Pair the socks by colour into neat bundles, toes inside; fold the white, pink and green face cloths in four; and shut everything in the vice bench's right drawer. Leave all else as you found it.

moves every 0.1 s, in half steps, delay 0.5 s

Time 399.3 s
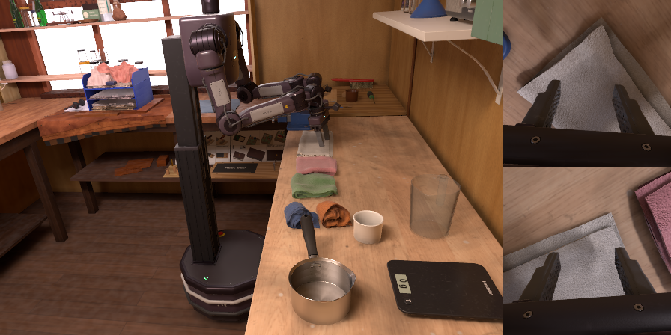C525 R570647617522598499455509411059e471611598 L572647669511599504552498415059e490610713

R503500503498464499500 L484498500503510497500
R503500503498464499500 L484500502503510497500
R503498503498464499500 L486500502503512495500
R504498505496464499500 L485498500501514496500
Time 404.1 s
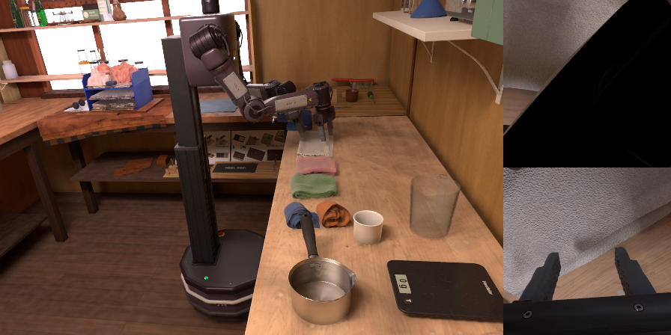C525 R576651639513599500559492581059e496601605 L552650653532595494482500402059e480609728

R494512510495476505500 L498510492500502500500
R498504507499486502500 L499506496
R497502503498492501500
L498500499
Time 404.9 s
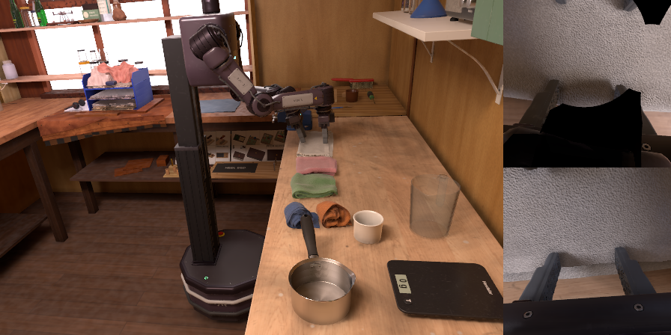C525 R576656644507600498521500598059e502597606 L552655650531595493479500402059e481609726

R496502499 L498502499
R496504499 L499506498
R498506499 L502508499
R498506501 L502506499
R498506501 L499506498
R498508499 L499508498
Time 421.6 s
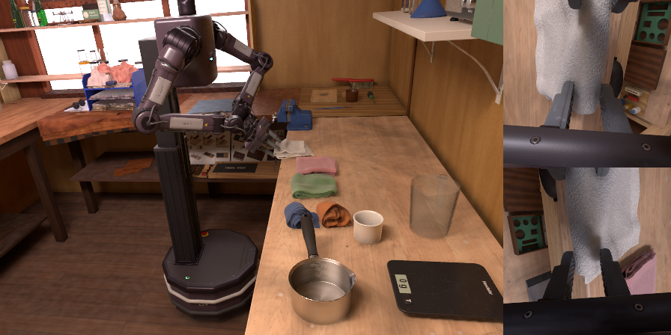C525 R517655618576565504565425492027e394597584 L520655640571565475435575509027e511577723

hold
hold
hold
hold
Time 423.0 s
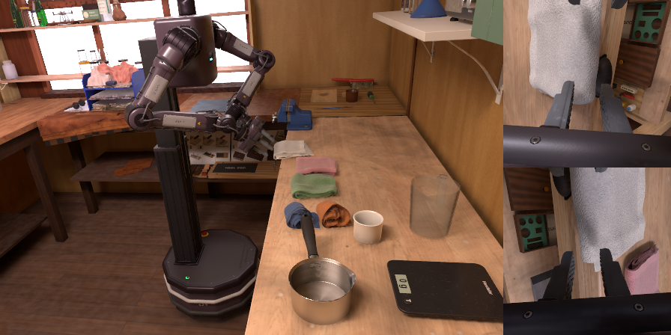C525 R511654618576565504565425492027e390594583 L514654641571565475434575509027e513575717

L497498501501500498500 E391507
E423505
E457503
hold
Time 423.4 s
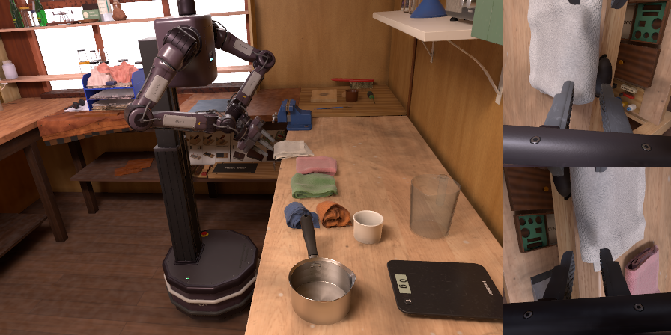C525 R511654618576565504565425492027e390594583 L514654641571565475434575509027e513575717

hold
hold
hold
hold
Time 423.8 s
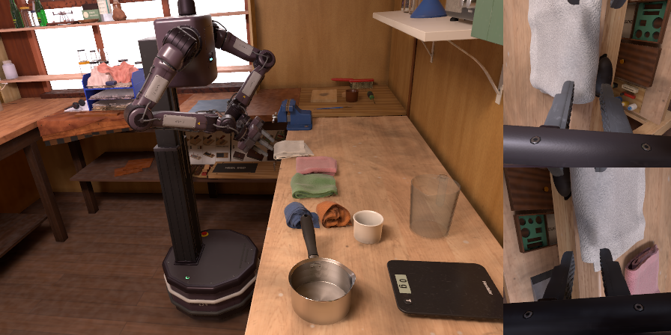C525 R511654618576565504565425492027e390594583 L514654641572565475435575509027e514574716

hold
E503500
E519498
E547495
E579492
E609489
E632487
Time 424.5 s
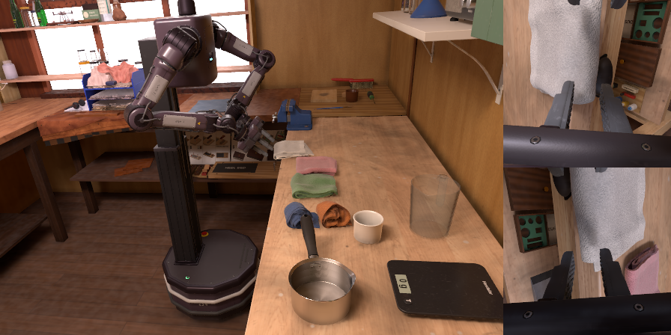C525 R511654618576565504565425492027e390594583 L514654641572565475435575509027e514574716

E645486
E648486
E639487
E620489
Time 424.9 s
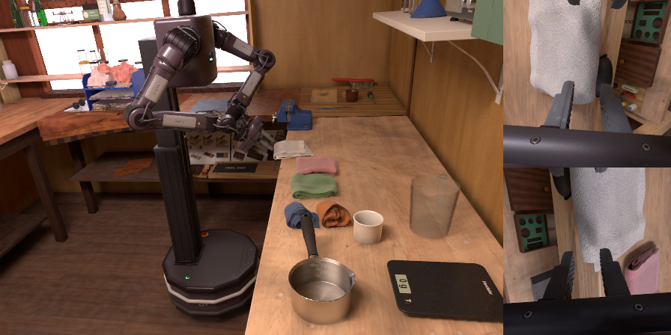C525 R511654618576565504565425492027e390594583 L514654641572565475435575509027e514574716

E591491
E556494
hold
hold
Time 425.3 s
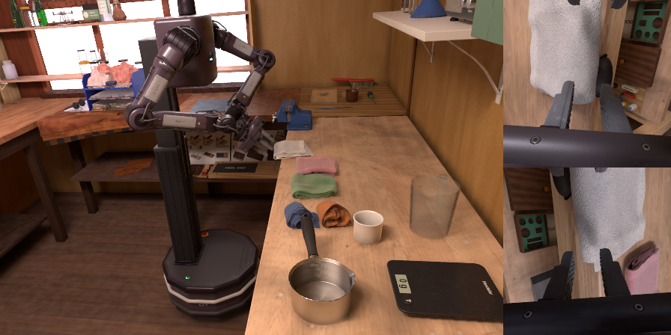C525 R511654618576565504565425492027e390594583 L514654641572565475435575509027e514574716

hold
hold
hold
hold
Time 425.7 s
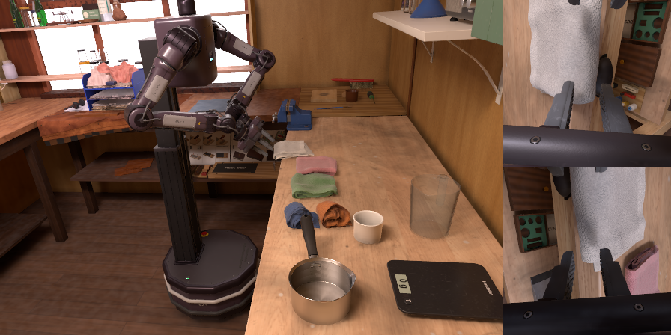C525 R511654618576565504565425492027e390594583 L514654641572565475435575509027e514574716

hold
B499497500
B496491500
B493483500
B490475500
B487467500
B484461499
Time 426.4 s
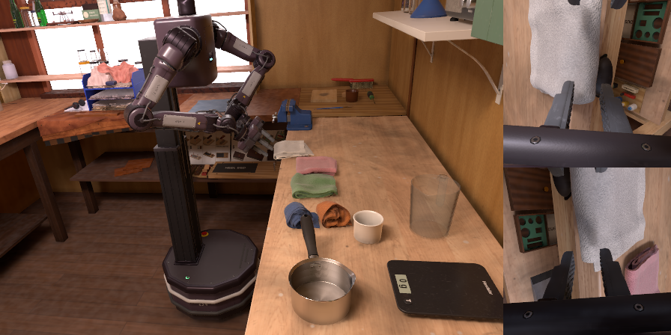C525 R511654618576565504565425492027e390594582 L514654641572565475435575509027e514574716

B482455499
B481451500
B479446500
B477443500
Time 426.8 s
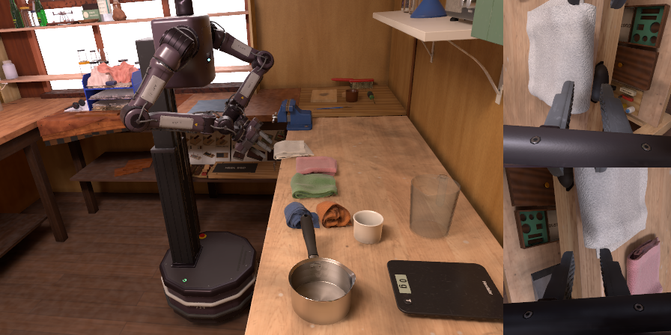C525 R508654613576565504565425492027e386594576 L510654635572565475435575509027e510574710

B476441500
B475439499
B475438499
B475439500
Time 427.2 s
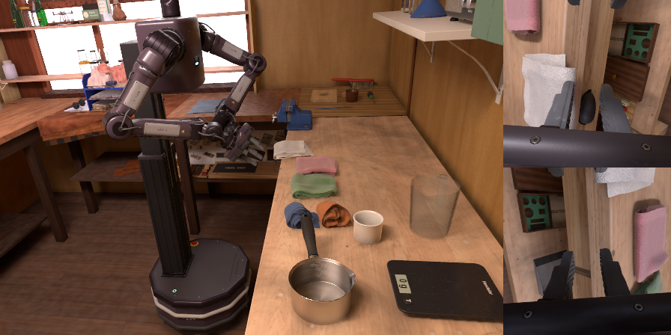C525 R495654591576565504565425492027e373594552 L498654614572565475435575509027e497574686

B476440500
B477442500
B479446500
B480450499
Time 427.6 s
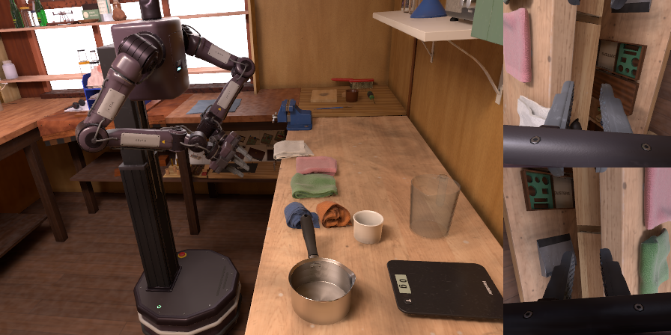C525 R481654566576565504565425491027e358594527 L484654588572565475435575509027e482574660

B482455499
B484461500
B487467500
B489473500
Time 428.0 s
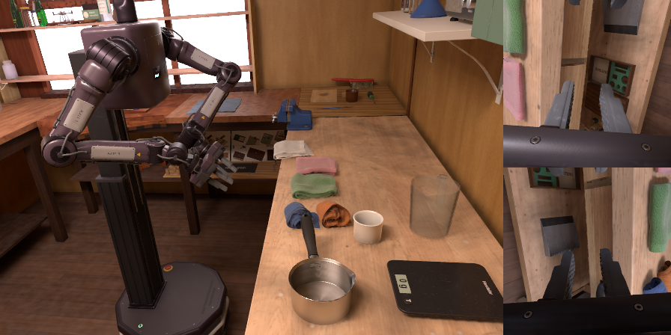C525 R467654540576565504565425491027e344594503 L470654563572565475435576509027e468574636

B492481500
B495489500
hold
hold
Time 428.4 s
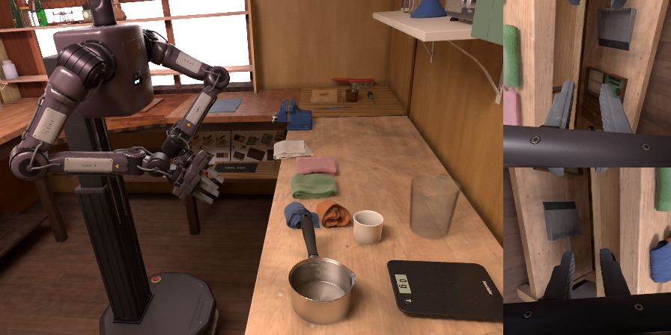C525 R456654522576565504565424491027e335594486 L459654545572565475435575509027e459574620

hold
hold
hold
hold
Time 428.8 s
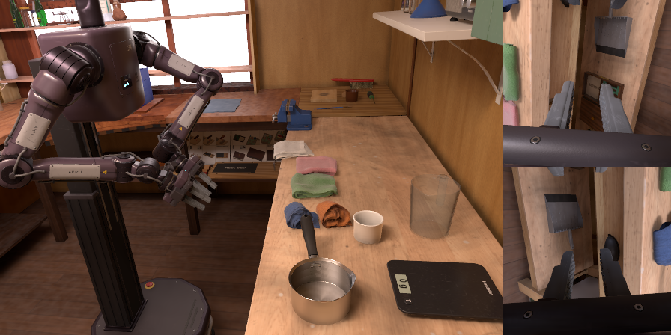C525 R452654515576565504565424491027e331594481 L455654538572565475435576509027e456574614

hold
hold
hold
hold
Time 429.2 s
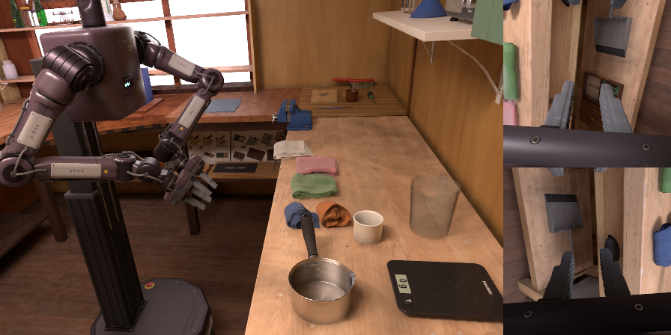C525 R453654516576565504565425491027e331594481 L456654539572565474435575509027e456574614

R498502501 L498498501
R498508501e500510500 Le503504503
R498514501e500518500 Le506508504
R498520501e500524500 L499496503e508510504
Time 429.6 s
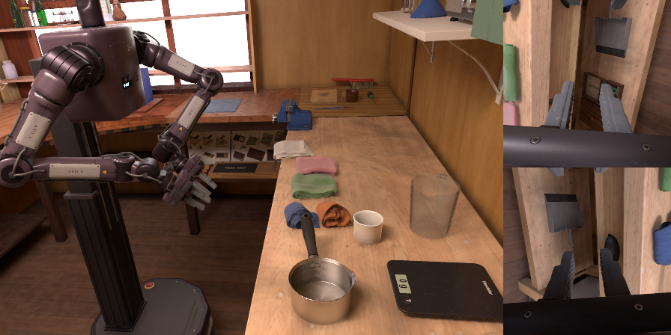C525 R452654516576565504565425491027e331594481 L456654539572565475435575509027e456574614

R498524501e500528500 L499496503e508512505
R499530503e502532499 Le508516505
R499532503e502536499 Le508518505
R498536501e500538500 Le509520507
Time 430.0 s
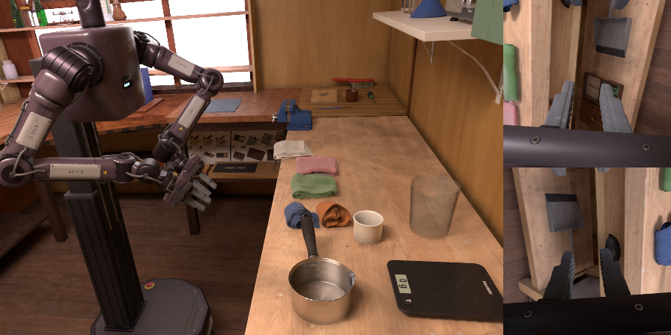C525 R452655516576565504565425491027e331595481 L455654538572565474435575509027e456575614

R498538501e500540500 Le509520507
R498538501e500540500 Le507522508
R498538501e502542499 Le508522510
R498538501e500542500 Le506524511
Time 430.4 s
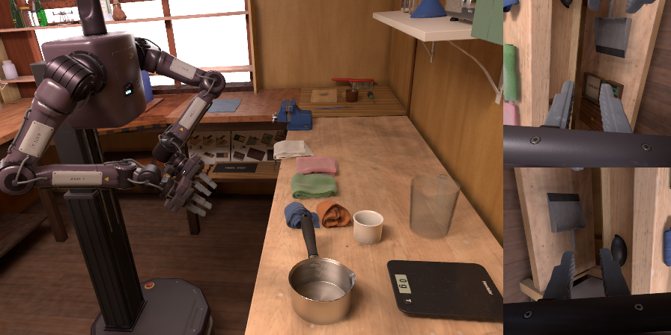C525 R452661516576565504565425491027e331601481 L455654539572565474435575509027e458577615

R499538503e501542502 Le504526511
R499534503e501538502 Le504526511
R498530501e502534499 L498500501e503524509
R498528501e502530499 Le503520508
